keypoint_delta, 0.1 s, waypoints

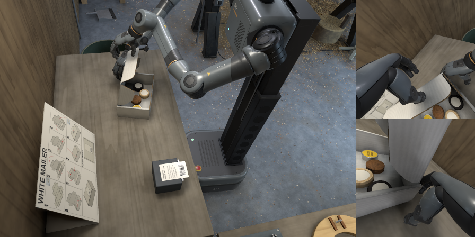R -181 1067 1109, 11 98 -18, -74 -5 -67, 70, tips 16 3 124, 27 90 125, 6 90 125, -16 90 121. L -165 833 1013, 5 100 0, 100 -5 -3, 51, tips 17 -13 123, 27 -81 124, 6 -81 124, -16 -81 121. Base. Camera 1105, 8 79 61, 99 -10 0

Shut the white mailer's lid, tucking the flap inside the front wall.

R501500500503500503496499498t500500500i500500500m500500500r500500500 L534515499496500501505500500t499500500i500499501m500500500r500500500 B500500500
